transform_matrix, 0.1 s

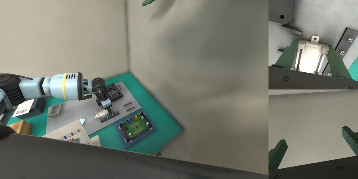R 632 53 1461, 76 56 -33, -17 -33 -93, 110. L 436 236 890, 0 0 -100, -72 -69 0, 57. Base. Camera 127 11 1418, 69 9 -71, 14 -99 0
right matrix: 0.630 -0.166 0.759 0.632 -0.761 -0.326 0.560 0.053 0.154 -0.931 -0.332 1.461; gripper: 0.110
left matrix: 0.689 -0.725 0.000 0.436 -0.725 -0.689 -0.001 0.236 0.001 0.001 -1.000 0.890; gripper: 0.057
base: 0.000 0.000 0.000

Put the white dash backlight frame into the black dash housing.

right matrix: 0.630 -0.168 0.758 0.632 -0.761 -0.327 0.560 0.054 0.154 -0.930 -0.334 1.461
left matrix: 0.688 -0.725 0.000 0.436 -0.725 -0.688 -0.001 0.236 0.001 0.001 -1.000 0.895; gripper: 0.048
